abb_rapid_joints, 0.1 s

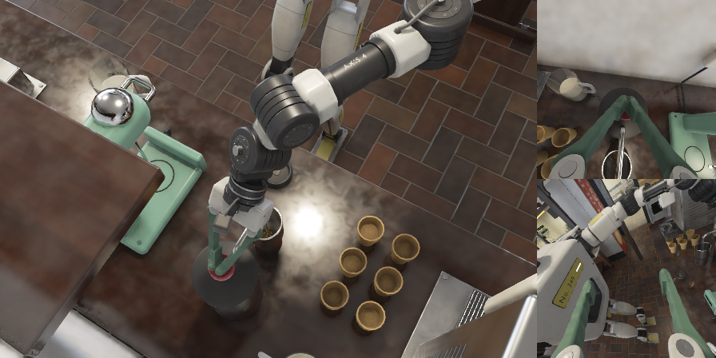R joints 98 51 -42 116 -64 48 -77, 387 -119 533, -24 87 -42, 94 9 -34, 124. L joints 111 24 -94 57 -56 -15 -63, 850 271 282, 64 -2 -77, -4 -100 0, 0. Torso joints 551. Camera 971 507 1189, -31 -25 -92, -51 86 -6
T_ROB_R: MoveAbsJ [97.8,51.0,-41.8,116.1,-64.3,47.6,-77.4], vmax, fine, tool0;
T_ROB_R: g_MoveTo 124.0;
T_ROB_L: MoveAbsJ [110.9,24.2,-93.6,57.2,-56.4,-15.2,-62.8], vmax, fine, tool0;
T_ROB_L: g_MoveTo 0.0;
Set_torso [551.2];

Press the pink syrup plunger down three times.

T_ROB_R: MoveAbsJ [98.0,50.9,-42.0,115.7,-64.5,47.7,-77.7], vmax, fine, tool0;
T_ROB_L: MoveAbsJ [110.5,23.9,-93.8,56.4,-56.0,-14.9,-63.1], vmax, fine, tool0;
